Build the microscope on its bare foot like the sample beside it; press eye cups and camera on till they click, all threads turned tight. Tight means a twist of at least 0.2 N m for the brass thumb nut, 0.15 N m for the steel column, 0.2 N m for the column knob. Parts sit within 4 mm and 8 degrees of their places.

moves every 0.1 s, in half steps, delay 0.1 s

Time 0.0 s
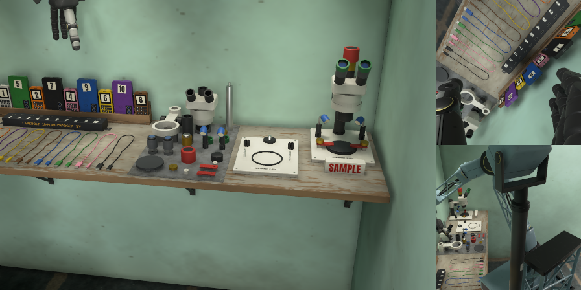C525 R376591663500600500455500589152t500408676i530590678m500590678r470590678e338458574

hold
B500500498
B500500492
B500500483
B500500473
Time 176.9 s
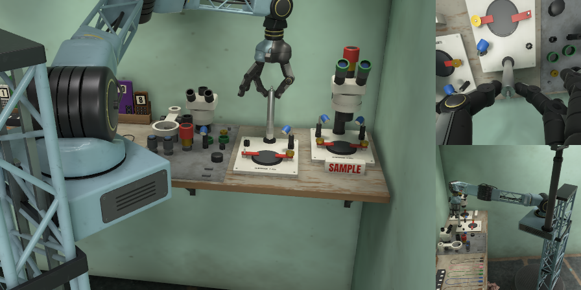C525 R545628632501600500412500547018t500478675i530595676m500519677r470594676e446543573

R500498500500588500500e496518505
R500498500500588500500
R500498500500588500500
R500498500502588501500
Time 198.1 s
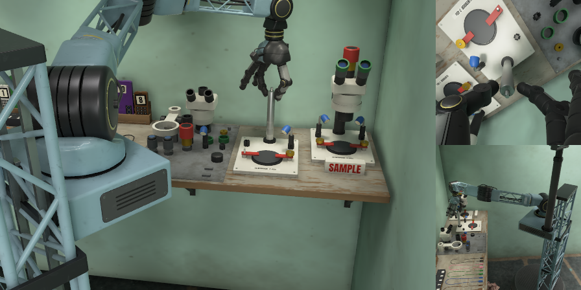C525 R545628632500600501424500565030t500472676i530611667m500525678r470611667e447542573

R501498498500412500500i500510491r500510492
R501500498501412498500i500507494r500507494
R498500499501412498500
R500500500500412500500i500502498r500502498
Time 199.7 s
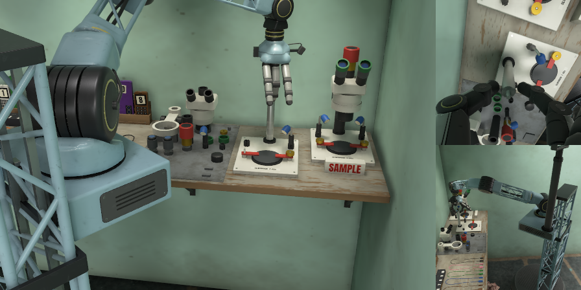C525 R546628632500600500524500403031t500472676i530624657m500526678r470625657e455528567

R500498500501408498500
R500498500500408500500
R503500499500408500500
R502500501500408500500
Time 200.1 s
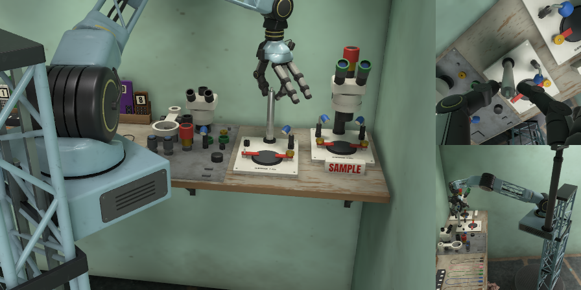C525 R546628632500600500572500431031t500472676i530624657m500526678r470625657e457524566

R499498502500410500500
R500498500500438500500
R500500500
hold
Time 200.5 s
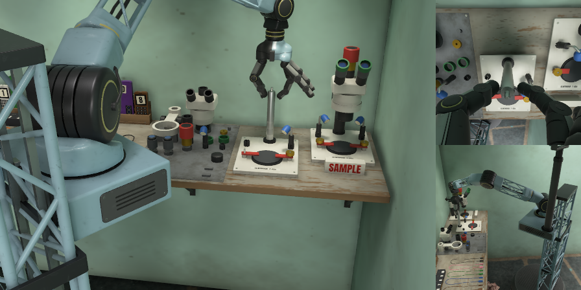C525 R546628632500600500599500483031t500472676i530624657m500526678r470625657e461521563

hold
R501500498500500500500
hold
R500498500
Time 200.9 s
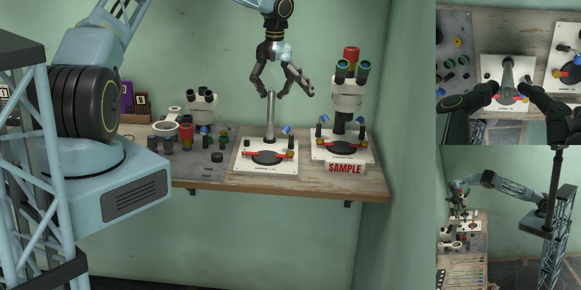C525 R546629632500600500599500484031t500472676i530624657m500526678r470625657e460520563

Rt500503500m500497500
R500498500500504500500t500504500m500495500
R501498498500506500500t500504500m500495500
R500500500500508500500t500504500m500495500
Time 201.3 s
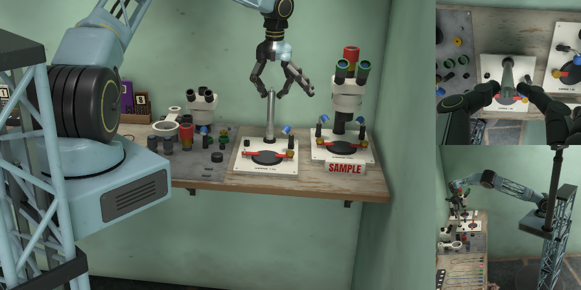C525 R546628632500600500598500482025t500474676i530624657m500523678r470625657e460521563

R500500500500524500500t500499500m500495500
R501500498500556500500m500498500
R501500498500582500500t500507498i500498502m500489496r500498502
R499500497500592500500t500517494i500496504m500479490r500493506e475528516
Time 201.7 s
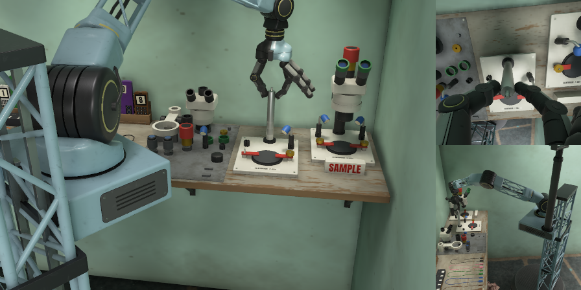C525 R546628632500600500593500464023t500474676i530624657m500520679r470625657e459522564

R498500499499592502500t500523491i500493506m500469485r500493506e472536518
R498500499500592500500i500492506r500492506
R500500500500592500500i500492506r500492506
R498498499500590500500i500492506r500492506
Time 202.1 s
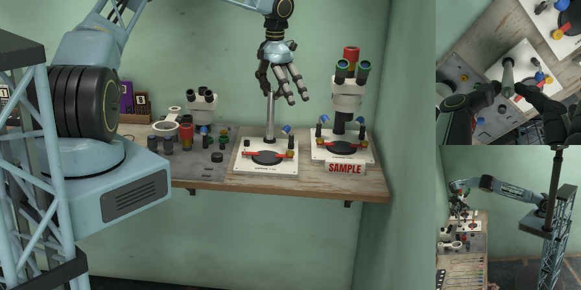C525 R546628632500600500546500411018t500477675i530617663m500518678r470616664e454529568

R500498500499590502500i500492505r500492505
R498498499500590500500i500492505r500492505
R498498499500592500500i500492505r500492505
R498498499500592500500i500492505r500492505
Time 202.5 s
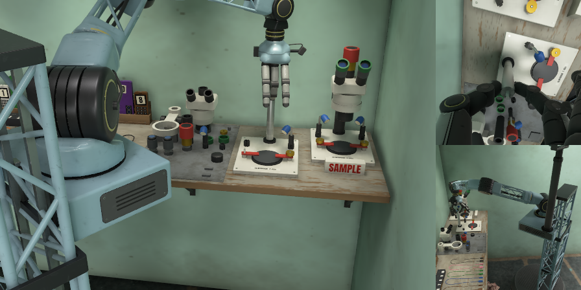C525 R546628632500600500493500400018t500477675i530608669m500519678r470607670e452532569

R499500502502592501500i500492505r500492504
R499498502500590500500i500492504
R499498502500590500500
R499500502500590500500r500496501
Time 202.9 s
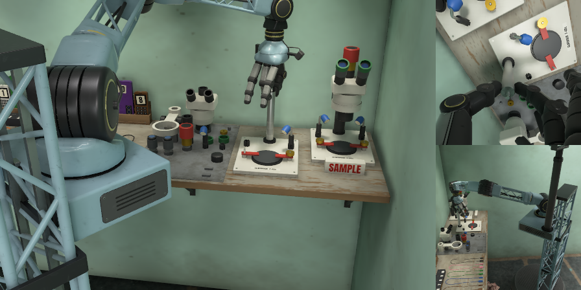C525 R545628632500600500435500424018t500477675i530599675m500519678r470598675e450535571

R499498502502592501500
R499498502500592500500
R499498502500590500500
R499498502500588500500
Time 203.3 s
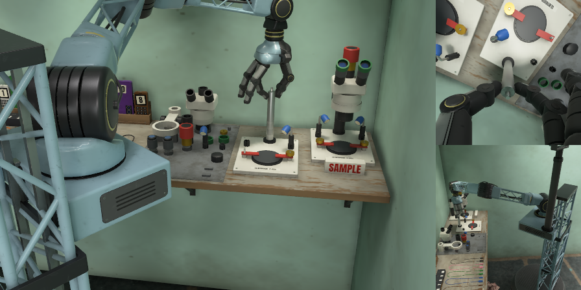C525 R545628632500600500402500478018t500477675i530596676m500519678r470594676e448539572

R501498503502588501500
R501498503500588500500
R501498503500588500500
R501498503500586500500
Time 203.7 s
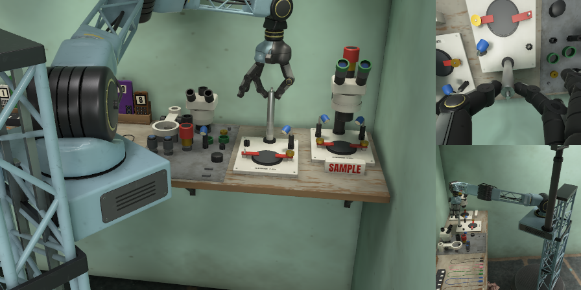C525 R545628632500600500408500539018t500477675i530596676m500519678r470594676e447542573

R501498503500586500500
R503498503500588500500
R503498503500588500500
R503498503500588500500e497520503
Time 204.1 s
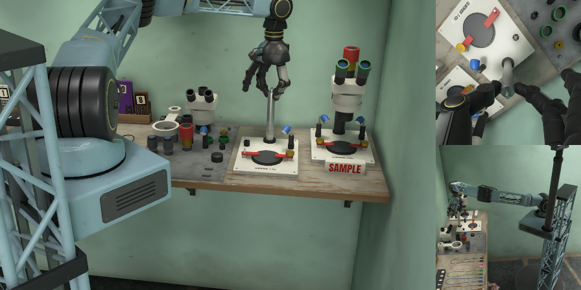C525 R545628632500600500453500588018t500477675i530596676m500518678r470594676e446546574

R504498501500588500500
R504498501500588500500
R504498501500588500500
R504498501500588500500e499520504
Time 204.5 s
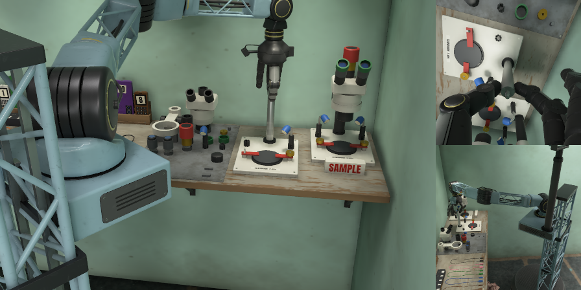C525 R545628632500600500513500599018t500477675i530596676m500518678r470594676e446549574

R504498500500588500500e495542507
R503498499500572500500e493550508
R503498499500540500500
hold
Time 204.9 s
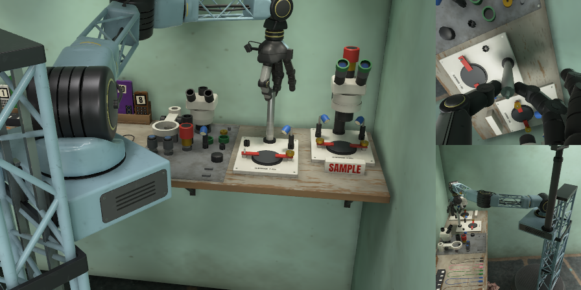C525 R545628632500600500562500578018t500477675i530596676m500518678r470594676e444557576

hold
Rt500516494i500499500m500475489
R502498501500492500500t500506498m500490497
R502498501500462500500t500499500i500501500m500500501e507464494
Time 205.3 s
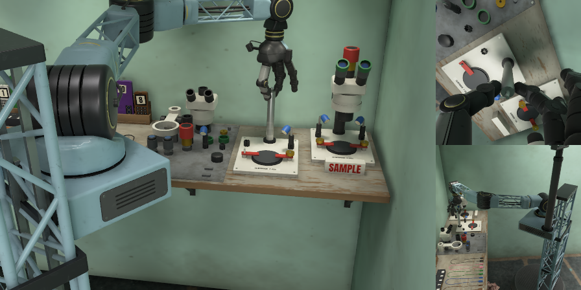C525 R545628632500600500563500578019t500476676i530595676m500518678r470594676e444557575

R502498501500432500500i500501500m500501500e508448490
R500498500500414500500
R500500500501410498500t500500499m500501499
R500500500501410498500t500498499i500503498m500503499r500504498
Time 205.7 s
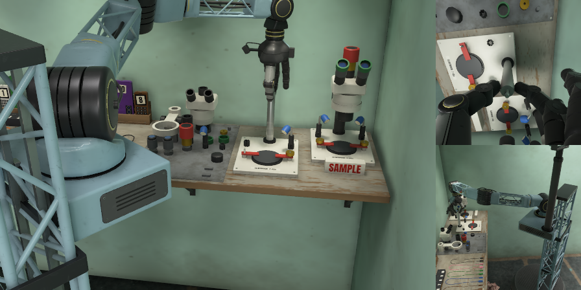C525 R545628632500600500515500599023t500474676i530596676m500520678r470594676e446549574

R498498499500412500500t500497500m500505500
R501500498500412500500t500497500m500504500
R500500500500412500500t500498500i500506497m500503500r500506497
R498500499500412500500t500499500i500513493m500502500r500513493
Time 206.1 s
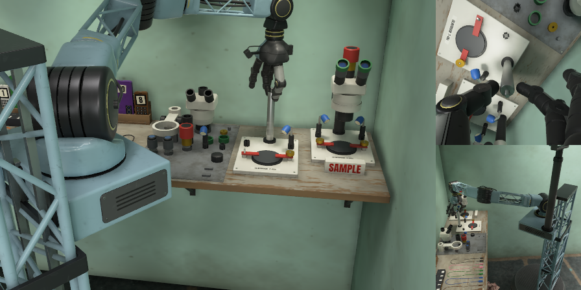C525 R545628632500600501455499589030t500471675i530600674m500525678r470598674e446546574

R501498498501412498500t500501500i500516490r500520488
R501500498501412498500i500516489
R501500498500412500500i500513490r500511492
R499500497500412500500i500509493r500508494
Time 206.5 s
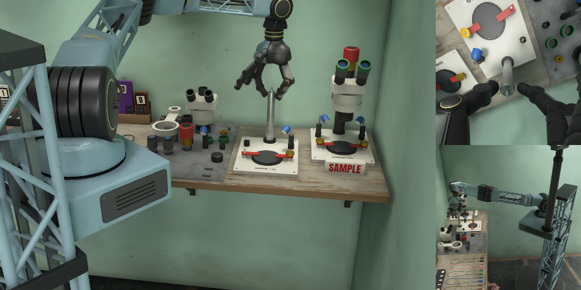C525 R545628632500600501415500553031t500472675i530617663m500526678r470617663e446544573

R501500498500412500500i500506496r500506495
R498498499501412498500r500504497
R500500500501412498500i500501499r500502498
R500498500500412500500
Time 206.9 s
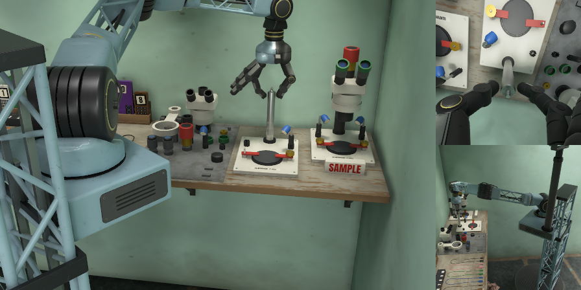C525 R545628632500600501401500487030t500472675i530623658m500526678r470624657e448539572

R501498498500410500500i500502498
R501500498500410500500e504488495
R501500498501410498500i500504496
R501500498501410498500
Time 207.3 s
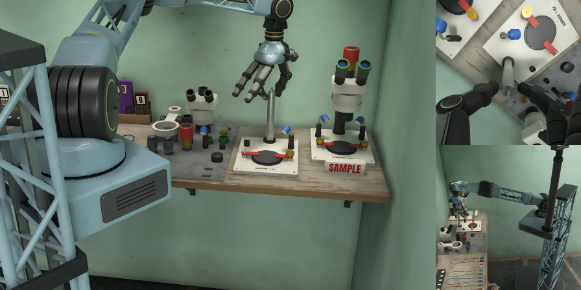C525 R545629632500600501428500431030t500472675i530622659m500526678r470624657e449536571

R503498499500408500500
R501500498500408500500i500504496
R502498501500408500500
R500498500501408498500
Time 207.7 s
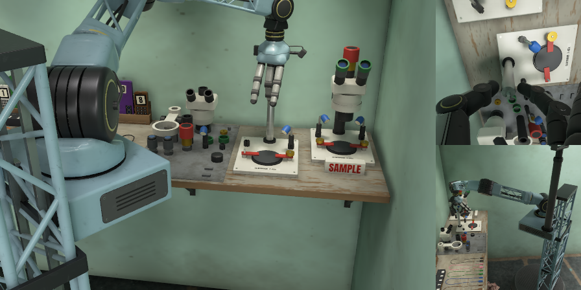C525 R545628632500600501484500401030t500472675i530622660m500526678r470624657e452532569

R501498498501408498500
R501500498500408500500
R502500501500410500500
R502500501500410500500
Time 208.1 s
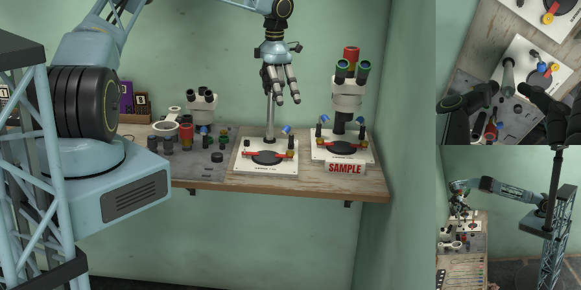C525 R546628632500600500539500408030t500472675i530622660m500526678r470624657e453529568

R500500500500408500500
R500498500501408498500
R501500498501408498500
R500498500500410500500e514484492
